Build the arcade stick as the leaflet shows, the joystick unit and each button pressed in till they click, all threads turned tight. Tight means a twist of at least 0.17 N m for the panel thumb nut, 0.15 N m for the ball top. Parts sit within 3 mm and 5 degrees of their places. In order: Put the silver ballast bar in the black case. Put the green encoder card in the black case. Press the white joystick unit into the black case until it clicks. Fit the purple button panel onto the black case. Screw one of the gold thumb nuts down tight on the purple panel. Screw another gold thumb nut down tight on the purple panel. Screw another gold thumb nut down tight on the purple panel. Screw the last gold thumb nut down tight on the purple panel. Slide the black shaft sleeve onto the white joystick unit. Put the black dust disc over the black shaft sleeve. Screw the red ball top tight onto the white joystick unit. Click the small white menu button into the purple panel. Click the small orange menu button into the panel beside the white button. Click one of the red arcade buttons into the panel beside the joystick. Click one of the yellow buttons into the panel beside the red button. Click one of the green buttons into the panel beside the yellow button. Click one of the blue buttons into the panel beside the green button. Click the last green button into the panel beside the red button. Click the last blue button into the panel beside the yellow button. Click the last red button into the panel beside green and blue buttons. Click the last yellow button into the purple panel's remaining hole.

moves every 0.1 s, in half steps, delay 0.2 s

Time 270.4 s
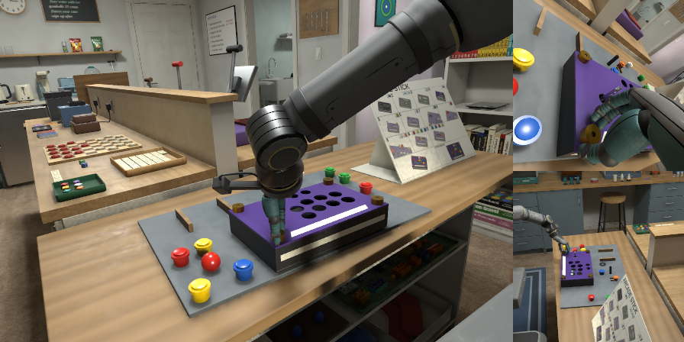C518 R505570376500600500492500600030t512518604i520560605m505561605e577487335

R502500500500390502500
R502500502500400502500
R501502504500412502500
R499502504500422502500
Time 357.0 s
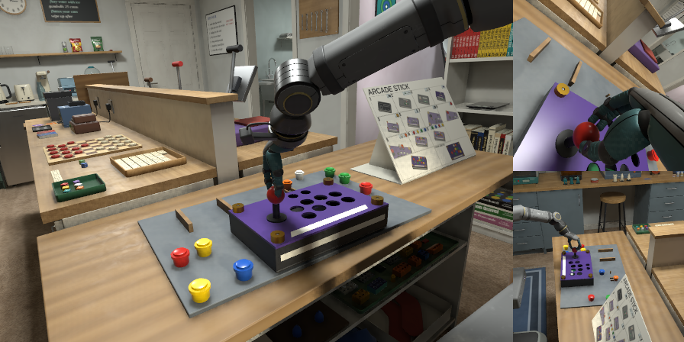C518 R506558396499600499500501600023t513521604i520556605m506557605e579488342

R500510500502638498500
R502510500502620498500
R502508500502590498500t501504500i499498500m500498500
R502506500500556498500t500499500i500499500m500499500
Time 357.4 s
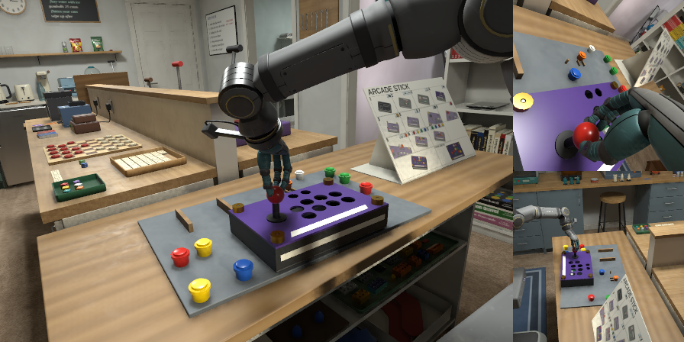C518 R506558396499600499567501574023t513521604i520556605m506557605e563498348

R500504500i500501500m500501500
Rt500499500i500502500m500502500
Rt501498500i500503500m500503500
Rt501497500i500503500m500504500
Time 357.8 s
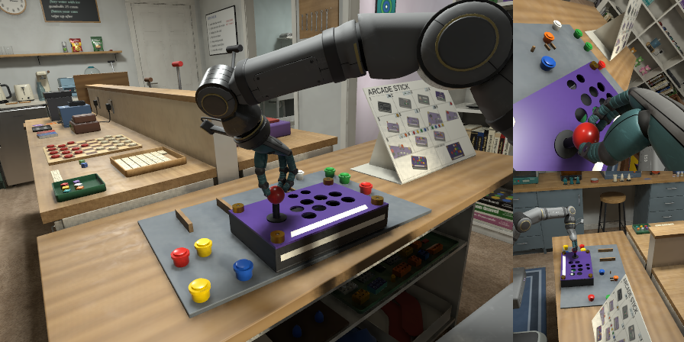C518 R506558396500600499583500556026t512519604i520557606m506558605e558503350

Ri500503500
R502502502t500499500
R502502502500498500500i500502500
R502500502500488500500
R502500502500474500500
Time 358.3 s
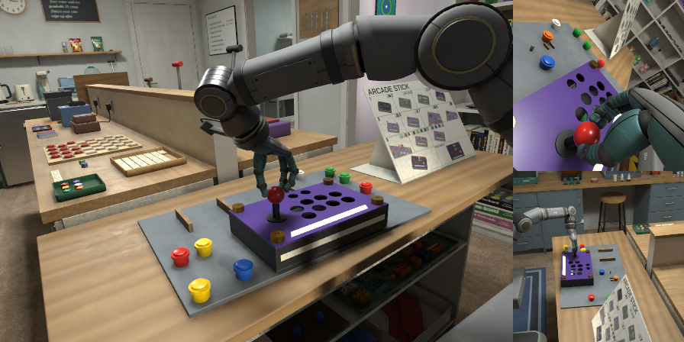C518 R506558396500600499583500555032t513517604i520561606m506562605e558503350

R502502502500452502500
R502502502500430502500e554452484
R502502500500404502500
R502500500500382500500
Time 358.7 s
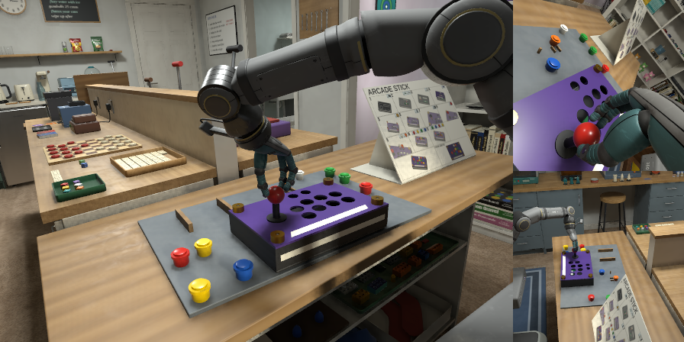C518 R506558396500600499574501568032t513517604i520562606m506562605e562499349

R502500500502368500500
R502502500502362500500
R502502500502368502500
R502502500500376502500
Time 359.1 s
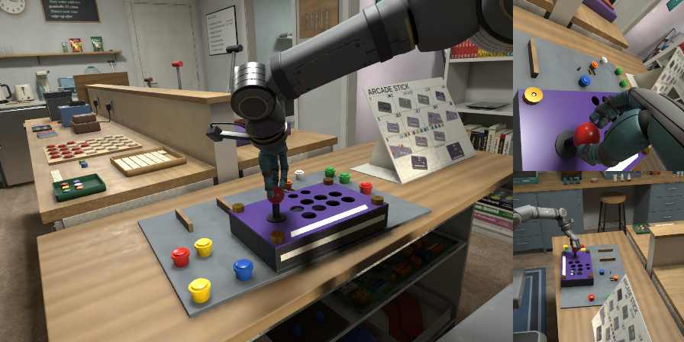C518 R506558396500600499520501598032t513517604i520562606m506562605e576489344

R502500500500390502500
R502500502500400502500
R500500502500406502500
R501502504500408502500
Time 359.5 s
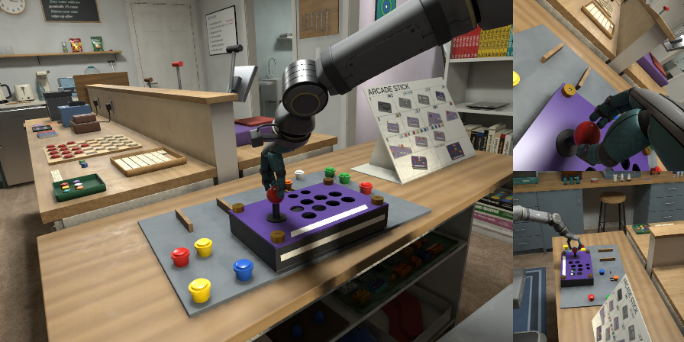C518 R506558396501600499455501589032t513517604i520562606m506562605e586485339

R501502506500410502500
R501502506500410502500
R499500504500410502500
R498500502499406504500
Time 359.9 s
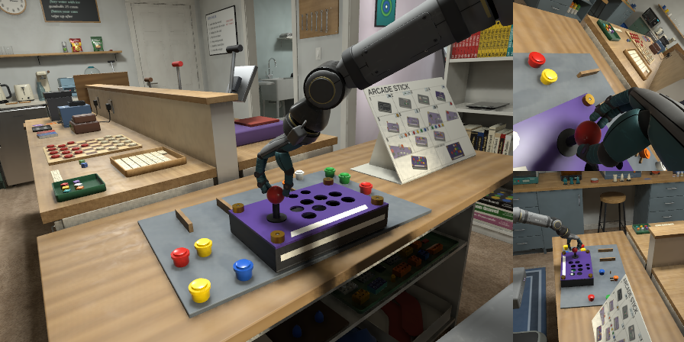C518 R507558396501600500418501557033t513517604i520562606m506562605e589485342

R498500502498398502500e515526583
R498500502498386502500
R500500502498374502500
R500500502498366502500
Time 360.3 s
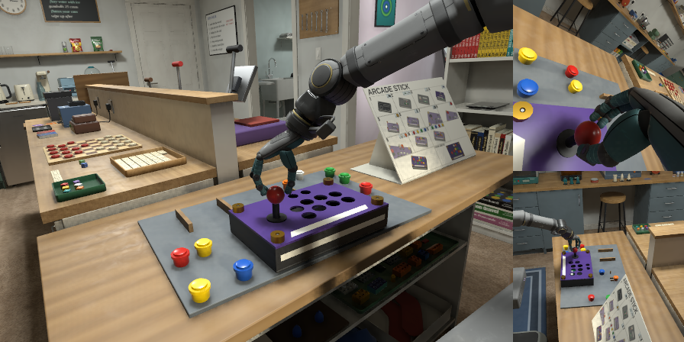C518 R506558396501600500400501509033t513517604i520562606m506562605e591489353

R503502504498362502500
R503504504498362502500t500503500i500496500m500497500
R505506503500378500500t500505500i500494500m500495500
R505506503500400500500t500505500i500494500
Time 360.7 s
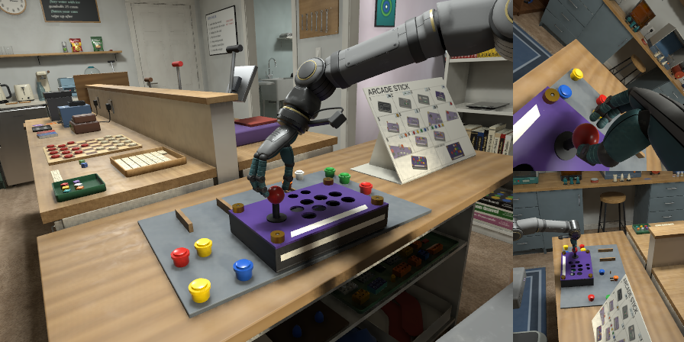C518 R506558396500600500419500441032t513517604i520562606m506562605e587501371

R504506501500434498500t500505500i500494500m500495500
R502504502500464498500t500499500i499499499m500495500
R502504500t500504499i499496499m500499499
Rt500507498i499496499m500498499
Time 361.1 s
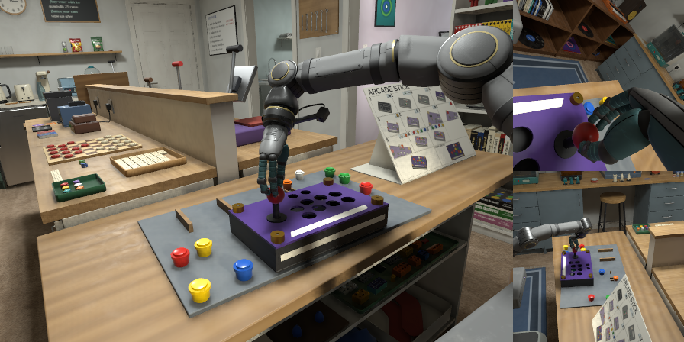C518 R506558396499600500460499409024t513521605i521556606m506557605e577511377

R502510500500510500500t500508498m500499499
R502512500500526500500m500497499
R502512502500550500500i500496499
R500512502500574498500
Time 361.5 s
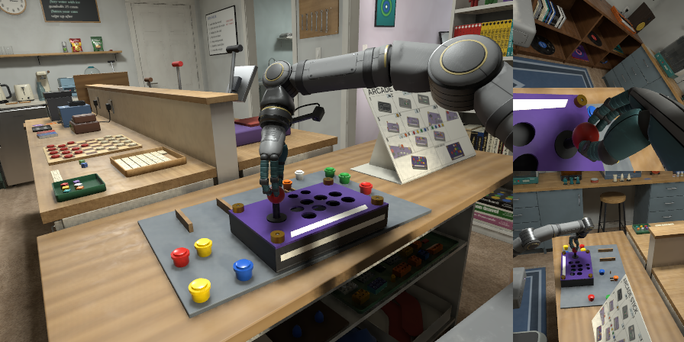C518 R506558396500600500462499407023t513521604i520556606m506557605e577511377

R500510502500600498500
R500510502500624498500
R502510502500638500500
R502510502500642500500
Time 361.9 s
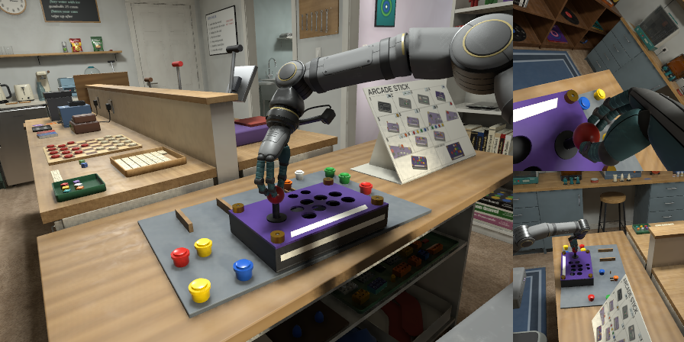C518 R506558396500600500429500430023t512521604i521555605m506557605e587500370

R505510503500632500500
R505510503500620500500
R505510503500608500500
R503510504500598500500t503508499
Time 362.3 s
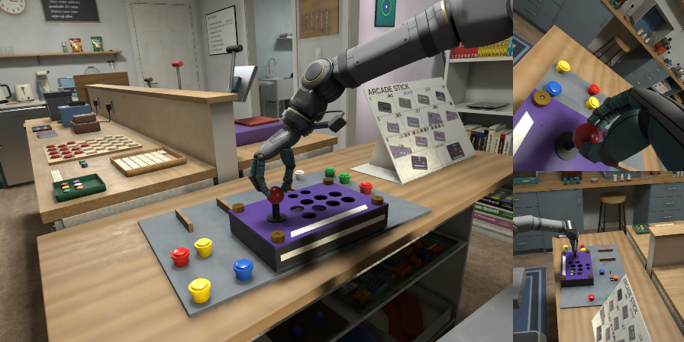C518 R506558396500600500400500495023t512521604i521555605m506557605e591489353

R502510502500592500500
R502510502500590500500
R502510500500588500500
R502510500500588502500
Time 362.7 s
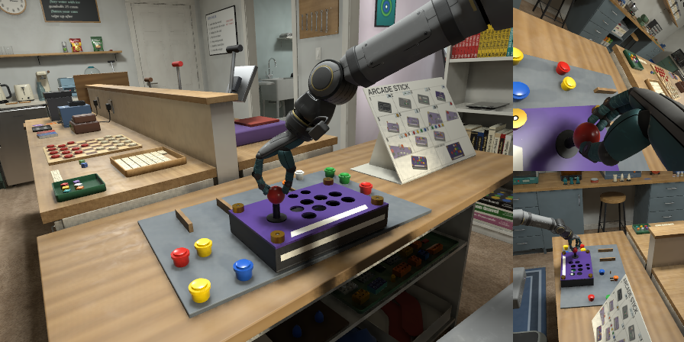C518 R506558396501600499409501541023t512521604i521555605m506557605e590486344

R500510502502590502500
R501510504502594500500
R501510504502604500500
R501510504502614500500
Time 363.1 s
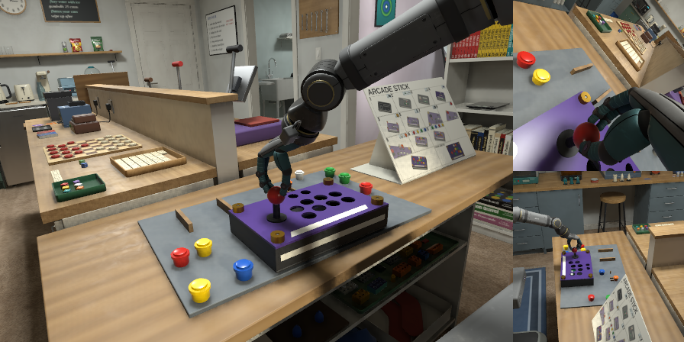C518 R506558396500600499442501582023t512521604i521556605m506557605e586485339

R500510502502628500500
R500510502502638500500
R500510502502644498500
R502510500502644498500
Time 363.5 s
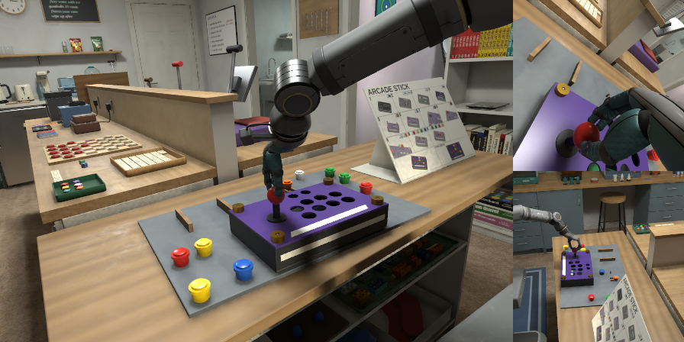C518 R506558396499600499500501600023t512521604i521556605m506557605e576489343

R502510500502630498500
R502510500502608498500t503505499m499497499
R502506500500572498500t501502500i500499500m500499500
R500504500500540498500t500499500i500501500m500501500
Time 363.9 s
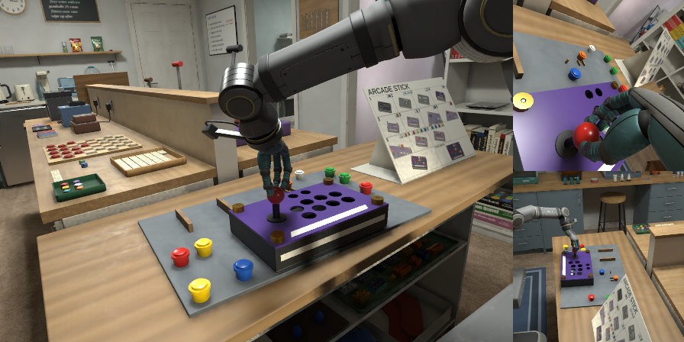C518 R506558396499600500567501574023t512521604i521556605m506557605e562499348

R500502500t500499500i500502500m500502500
Rt500498500i500502500m500503500
Rt500497500i500503500m500503500
Ri500503500m500503500
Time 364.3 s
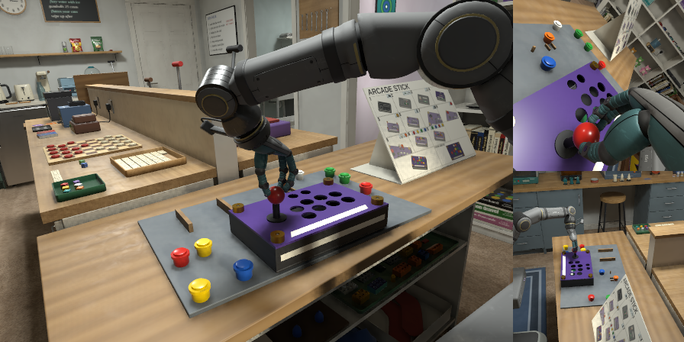C518 R506558396500600500583500556026t512520604i521557605m506559605e558503350

Rm500501500
Ri500502500
R502502502500494500500i499502500
R502502502500484500500
R502502502500464500500
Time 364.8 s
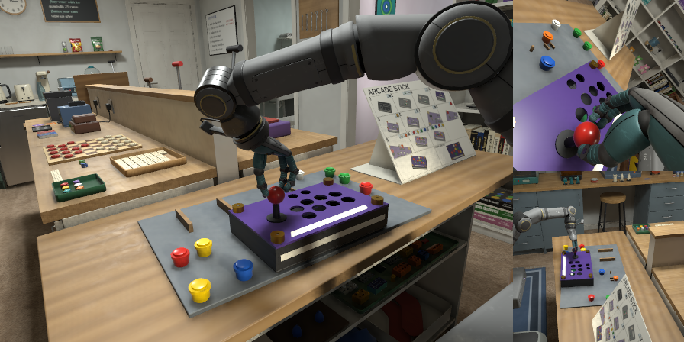C518 R506558396500600500583500556031t512517604i521561605m506561605e558503350

R502502502500442502500
R502502502500416502500m500501500
R502502500500392502500
R502502500500374500500
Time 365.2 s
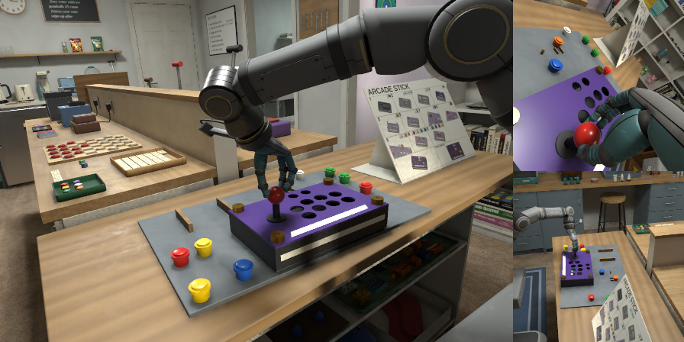C518 R506558396500600500570500571032t512517604i520562605m506561605e563497347

R502500500500364500500
R504500499500364500500
R504500499500372502500
R502502500502382502500
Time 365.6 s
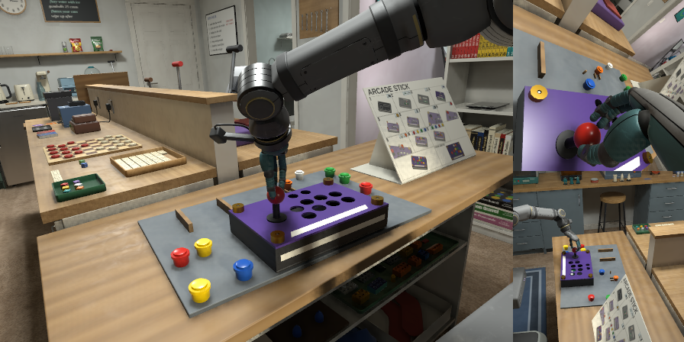C518 R506558396500600499511501599033t512517604i520562605m506562605e577488342

R502502502500394502500
R500502502500402502500
R501500504500408502500
R501500504501410504500
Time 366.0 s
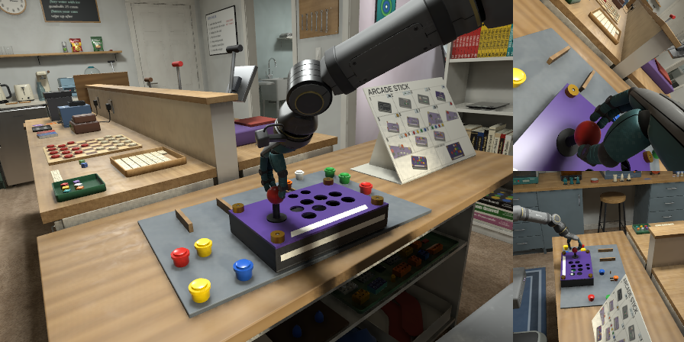C518 R507559396501600499449501586033t512517604i520562605m506562605e586485339

R501500506500410502500
R499500504500410502500e517508544
R499500504500408502500
R498500502499402504500
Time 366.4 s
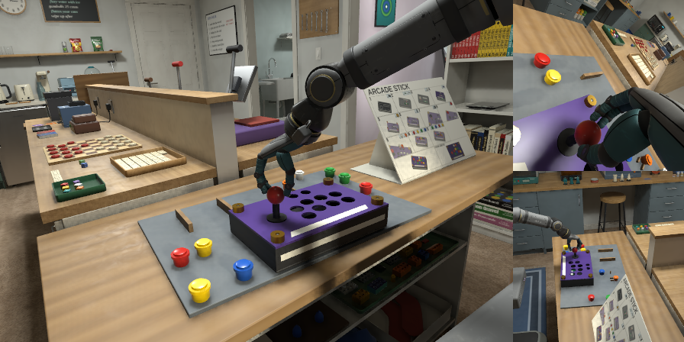C518 R507558396501600500418501557033t512517604i520562605m506562605e589485340

R498500502499392504500
R498500502499380504500
R500500502498370502500
R500500502498364502500
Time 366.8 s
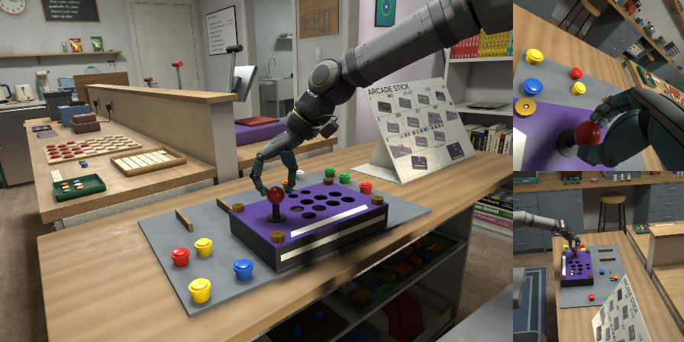C518 R506558396501600500400501501033t512517604i520562605m506562605e591489355

R503502504500360502500
R503504504500370500500t501505500i500495500m500496500
R505506503500386500500
R505506503500416498500i500495500m500496500
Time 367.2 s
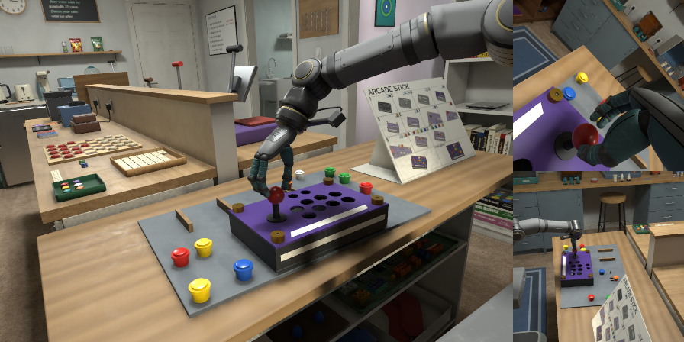C518 R506558396499600500425500433033t512517604i520562605m506562605e585502371

R504506501500450498500t500504500i500494500m500495500
Rt500499500i500499500
Rt500501500i500498500m500499500
R500508502500504500500t500507498i499497499m500498499
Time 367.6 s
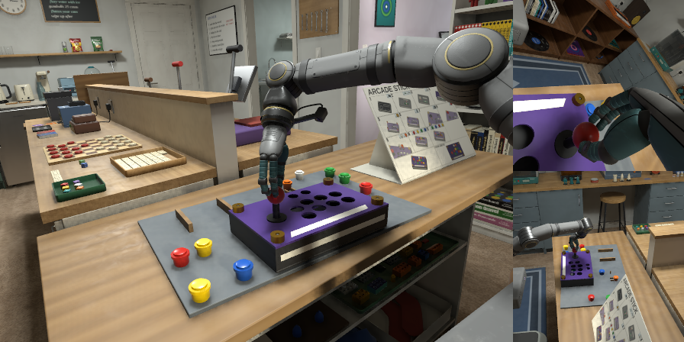C518 R506558396499600500461499408024t513521605i520557606m505557605e577511376

R500512502500518500500t501513496i499494498m500496498
R502512502500538500500t501514496i499493498m500495498
R502512500500560498500t501513497m500494498
R502510500500588498500
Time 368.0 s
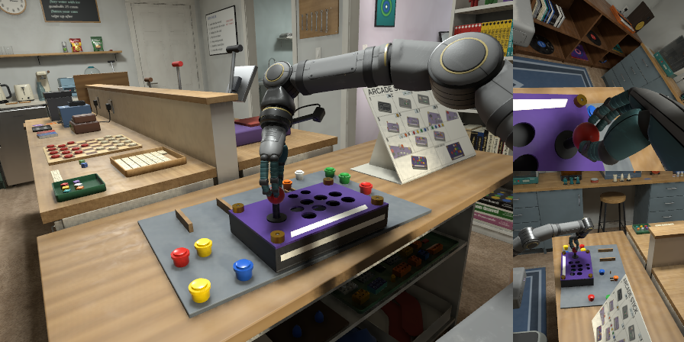C518 R506558396499600499459499409023t513522604i520556605m506558605e578509376

R500510500500614498500
R500510502500632498500
R502512502500642498500
R503512504500638500500
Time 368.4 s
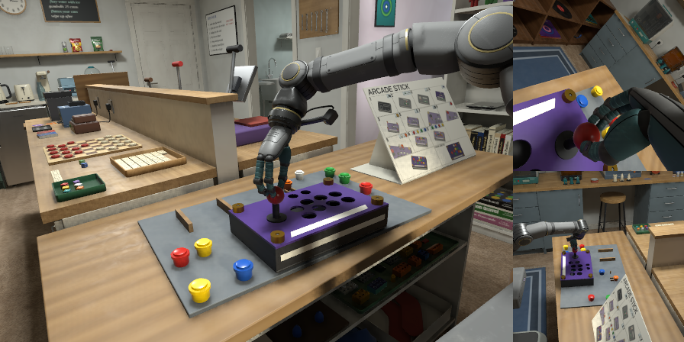C518 R506558396500600500429499430022t512522604i520556605m506558605e585502371

R505512503500628500500
R505510503500614500500t504512497m499493498
R503510504500602500500
R502512502500594500500
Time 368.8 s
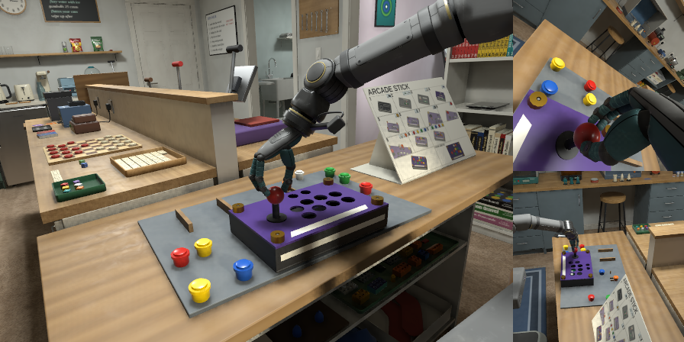C518 R506558396500600500400500503022t511522604i520556605m506558605e590488351

R502512502500590500500
R502512502500590500500
R502512502500590502500
R502510502500590502500
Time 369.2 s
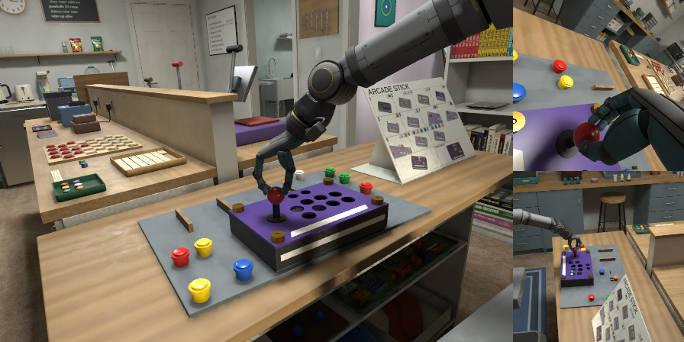C518 R506558396501600499411501546022t513522604i520556605m505558605e589485343

R502510502502590502500
R500510502502598500500
R501510504502608500500
R501510504502622500500
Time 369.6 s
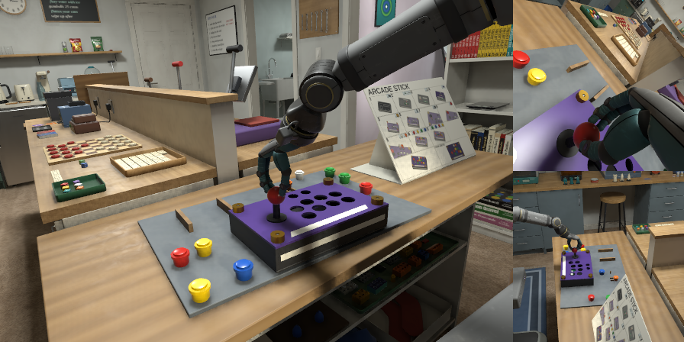C518 R506558396500600499447501585022t513522604i520556605m505558605e585485339

R501510504502634500500
R500510502502642498500
R502510500502646498500
R502510500502638498500
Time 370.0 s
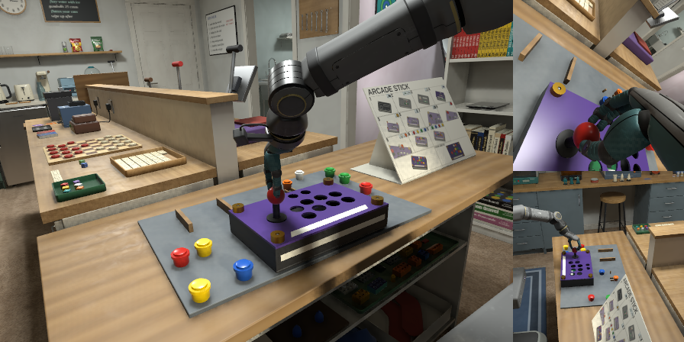C518 R506558396499600499509501600022t513522604i520556605m505557605e574490343

R502510500502620498500
R502508500502590498500t501506499i499497499m500497499
R502506500500556498500t500499500i499500500m501500500
R502504500i500501500m500501500
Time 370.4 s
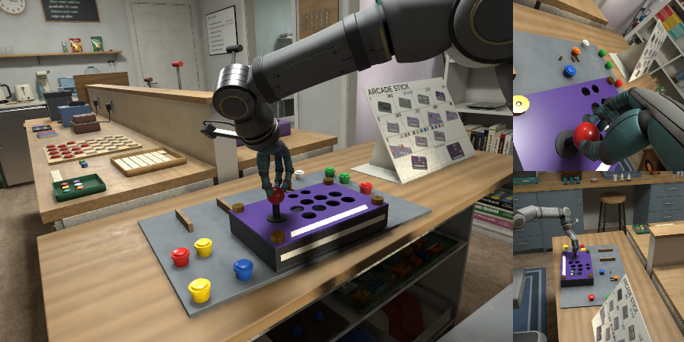C518 R506558396499600500572501569022t513522604i520556605m505557605e560500348

R500504500500512500500t500499500i500502500m500502500
Rt500498500i500502500m500503500
Rt500497500i500503500m500503500
R502502502
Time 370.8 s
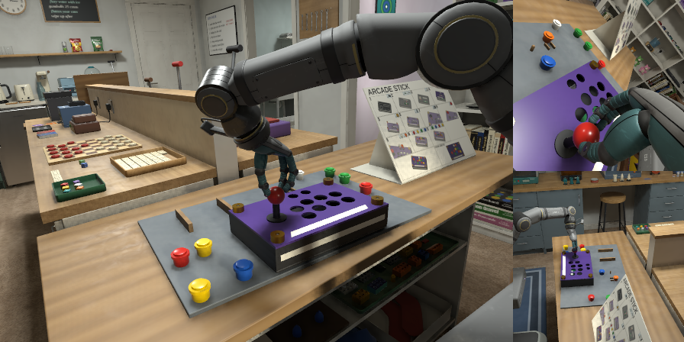C518 R506558396500600499583500556026t513520604i520558605m505559605e558503349

R502502502i500502500
Rt501500500
R502502502500498500500i500501500
R502502502500488500500t500500501i500501500
R502502502500474500500
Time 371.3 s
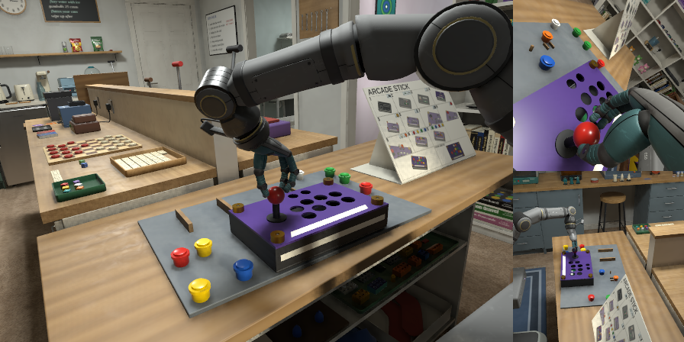C518 R506558396500600500583500555031t513517604i520561605m505561605e558503349

R502502502500452500500t499499500
R502500502500430502500
R502500502500404502500
R502500500500382502500
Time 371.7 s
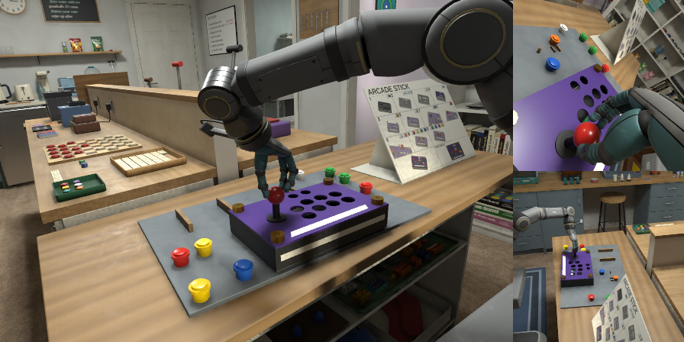C518 R506559396500600500574500568032t513517605i520562605m505561605e562499347

R502502500500368500500
R502502500500362500500
R502502500500368500500
R502500500500376502500
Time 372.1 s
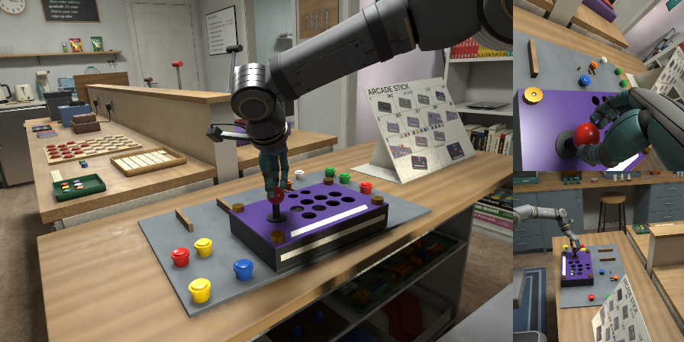C518 R506558396500600499520501598032t513517604i520562605m505561605e575489342

R502500500500388502500
R500500502500398502500
R500502502500406502500
R501502504501410504500
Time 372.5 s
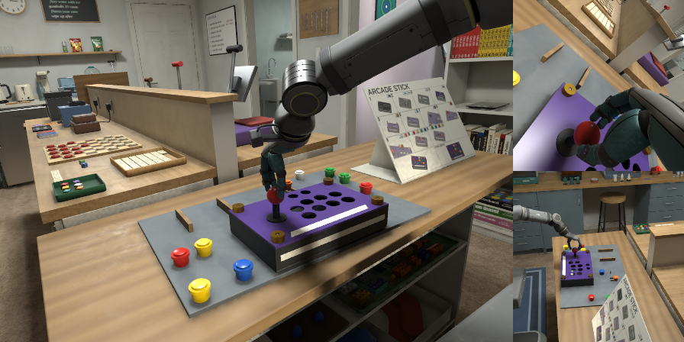C518 R507559396501600499455502589032t512517604i520562605m505561605e586485339

R501502504501410504500
R501500504501410504500
R499500504500408502500
R499500504500406502500e511516561
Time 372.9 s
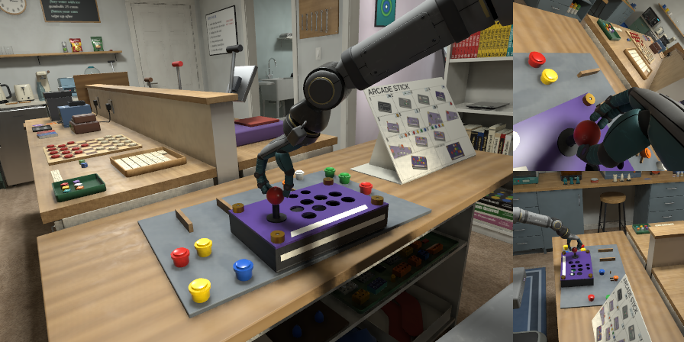C518 R507559396501600499421501562032t512517604i520562605m505561605e588485340

R498500502500398502500
R498500502499388504500
R500500502498374502500
R500500502498366502500
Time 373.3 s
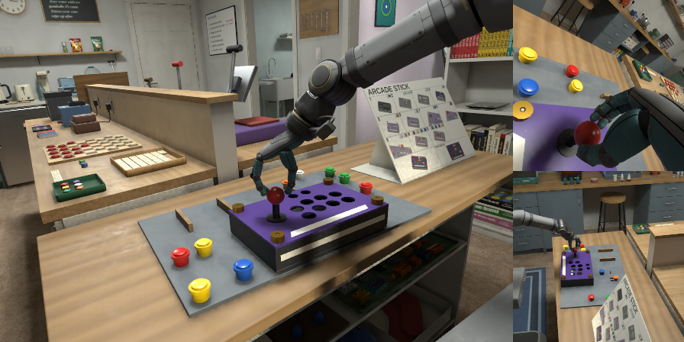C518 R506559396501600500400501509032t512517604i520562605m505561605e590488352

R503502504500360502500
R503504504500362502500t500503500i500497500m500497500
R505504503498378500500t500505500i500495500m500495500
R505506503500400500500i500495500
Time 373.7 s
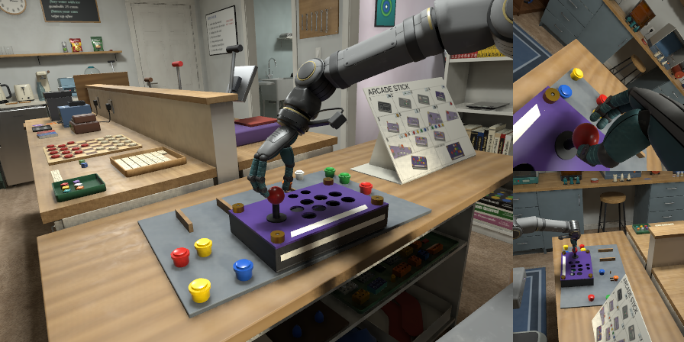C518 R506558396500600500419500441032t512517604i520562605m505561605e585500369

R504506501500434498500t500504500i500495500m500495500
Rt500504500i500499500m500496500
Ri499498499m500499499
R502506500500498498500t500506499i499497499m500498499
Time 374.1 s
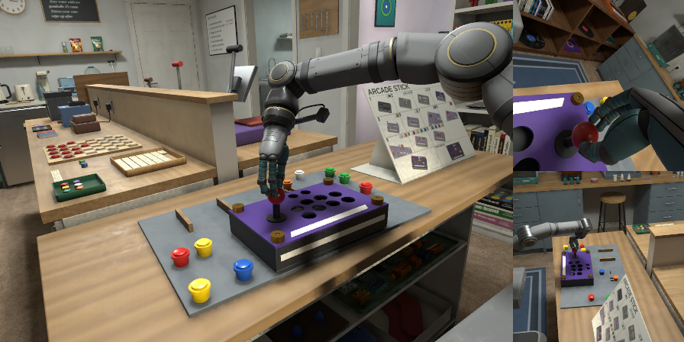C518 R506558396499600500460499408024t513520604i520557606m505556605e576510375

R500510500500510498500
R500512500500526500500t500507498i500495499m500496499
R500512502500550500500
R502512502500574500500
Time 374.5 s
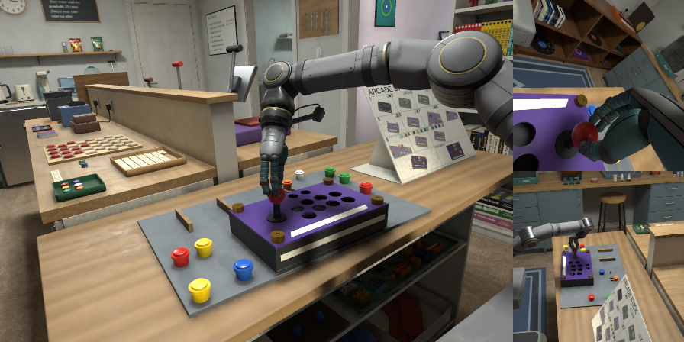C518 R506558396500600499461499408023t512521605i520557605m505557605e577510375

R502510502500602498500
R502510502500624498500
R502510502500638498500t503507499
R504510501500642500500
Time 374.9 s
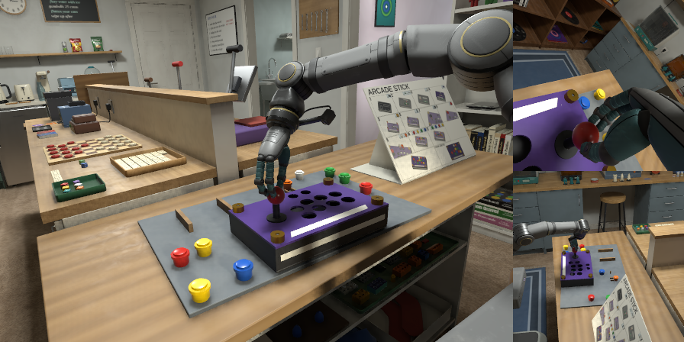C518 R506558396500600500429500430023t511521604i520556605m505556605e585499368

R504510501500634500500
R505510503500620500500
R502510502500608500500t504508499i499497500
R502510502500598500500
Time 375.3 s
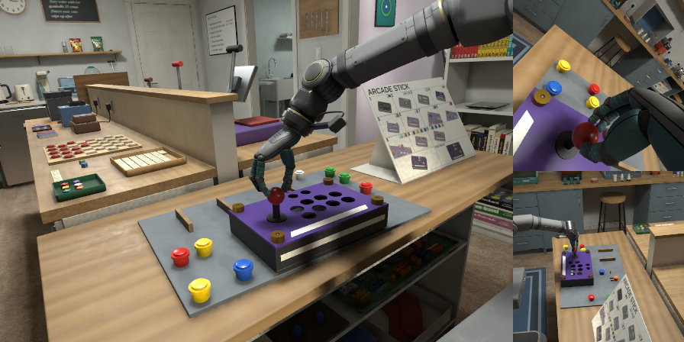C518 R506558396500600500401500487023t511521604i520556605m505556605e590490356

R502510500500592502500
R502510500500590502500
R502510500500588502500
R500510500500588500500
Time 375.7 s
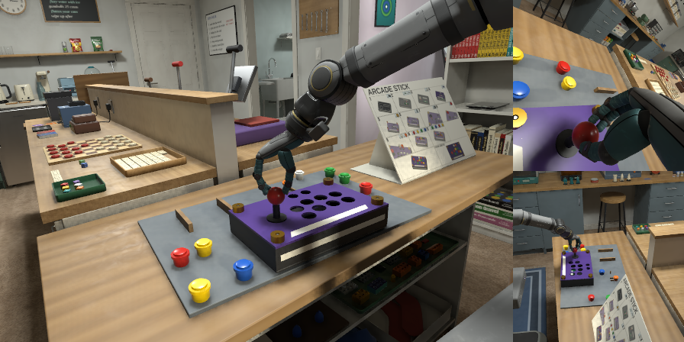C518 R506558396501600500411501546023t512521604i520557605m505556605e589485342

R500510502500590500500
R501510504502594500500
R501510504502604500500
R500510502502616500500
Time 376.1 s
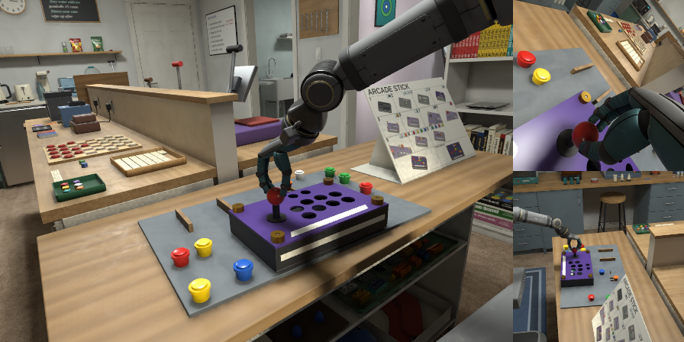C518 R506558396501600499442502581023t513521604i520557605m505556605e586485339

R500510502502628500500
R500510502502638500500
R500510502502644500500
R500510500502644498500
